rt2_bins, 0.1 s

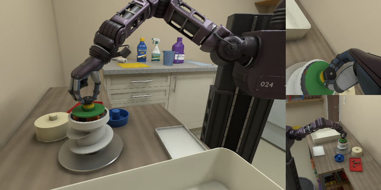R 313 -588 980, 0 0 -100, 77 -63 0, 25, tips 13 19 104, 21 58 105, 5 57 105, -8 33 50, -18 33 45. Base. Camera 680 -365 1139, -93 -16 -34, -18 98 4

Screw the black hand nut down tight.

0 128 128 127 128 128 102 221 128 128 128 128 128 128 128 128 128 128 128 128 128 128 128 128 128 128
